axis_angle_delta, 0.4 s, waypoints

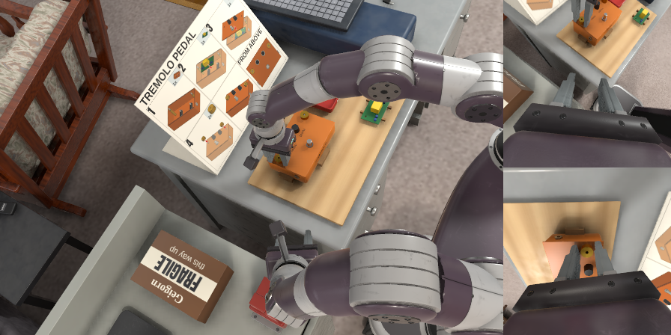R 548 -22 833, 0 0 -100, 99 16 0, 30. L 395 168 926, 34 -59 -73, -87 -49 -1, 44. Base. Camera 186 362 1827, 37 -29 -88, -86 -48 -19

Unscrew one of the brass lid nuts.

right position: -0.1 0.0 -0.1; rotation: 0.00 0.00 -1.00 52.8; gripper: 0.0
left position: 0.0 0.0 0.0
base: 0.0 0.0 0.0
